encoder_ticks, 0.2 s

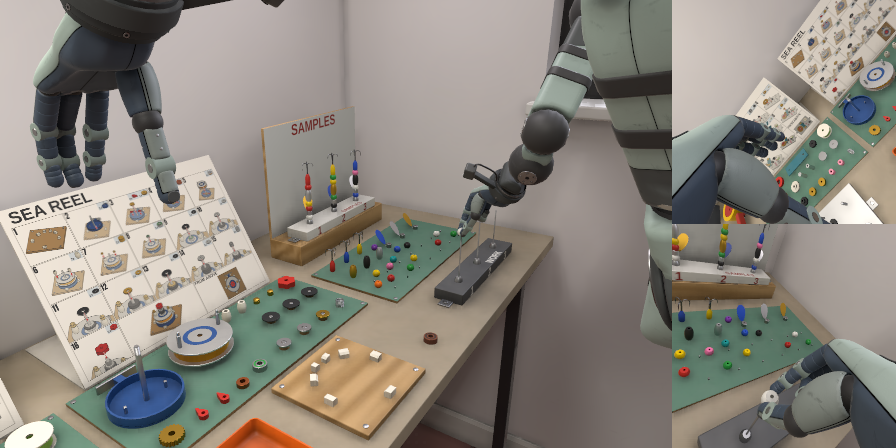R joints 138 14 41 136 68 18 86, 458 -194 919, 37 22 -91, 51 -86 0, 5, tips 13 26 105, 14 50 106, 6 37 57, -8 35 50. L joints 162 16 -65 67 -70 -44 6, 435 504 1198, -1 0 -100, -100 0 1, 81, tips 13 10 103, 18 -89 104, 3 -89 105, -11 -90 102. Torso joints 668. Base. Camera 107 697 1294, 56 -75 -36, -81 -59 -3
3620,2212,2511,3595,2822,2248,3026,5,13,26,105,14,50,106,6,37,57,-8,35,50,3888,2234,1312,2816,1255,1543,2113,81,13,10,103,18,-89,104,3,-89,105,-11,-90,102,668,0,0,2048

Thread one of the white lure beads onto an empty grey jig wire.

3604,2204,2504,3591,2821,2262,3035,0,14,31,103,14,45,105,6,37,57,-8,35,50,3888,2234,1312,2815,1255,1543,2113,81,13,10,103,18,-89,104,3,-89,105,-11,-90,102,668,0,0,2048
